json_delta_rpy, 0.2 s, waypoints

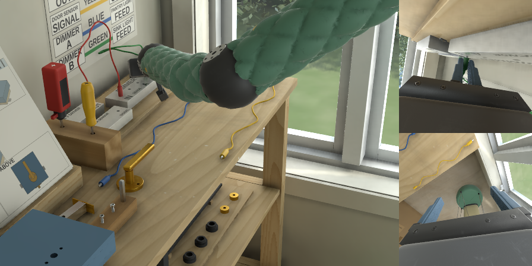R 636 -68 341, 0 0 -100, 0 -100 0, 110. L 1015 173 62, 71 -50 -49, 58 82 0, 12. Camera -252 1356 795, 59 -65 -48, -75 -66 -2

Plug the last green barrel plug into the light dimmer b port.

{"right": {"position": {"x": 0.4, "y": 0.0, "z": -0.2}}, "left": {"position": {"x": -0.1, "y": -0.8, "z": -7.3}, "rotation": {"roll": 0.3, "pitch": 0.6, "yaw": 0.0}, "grip": 0.00}}
